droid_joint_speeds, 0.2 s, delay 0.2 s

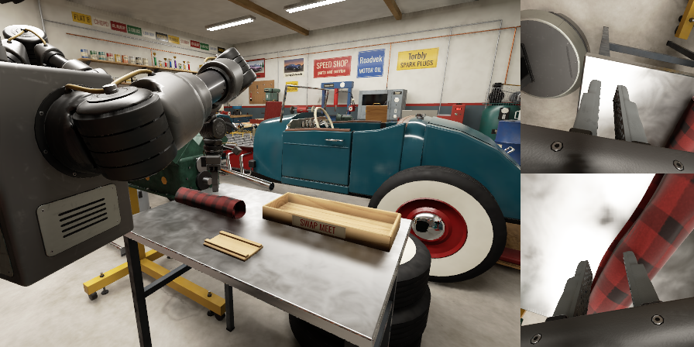R joints 109 -1 -124 72 -62 29 46, 602 -64 75, 0 0 -100, -89 -46 0, 35. L joints 129 25 -121 132 -57 18 87, 404 186 141, 0 0 -100, 97 -26 0, 16. Torso joints 638. Base. Camera -202 -553 357, 90 35 -25, 36 -93 -1

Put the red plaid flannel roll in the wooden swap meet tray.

[0.02, 0.10, 0.25, 0.59, -0.07, -0.27, 0.45, 0.68, 0.00, 0.00, 0.00, 0.00, 0.00, 0.00, 0.00, 0.86, 0.000, 0.000, 0.000, 0.00]
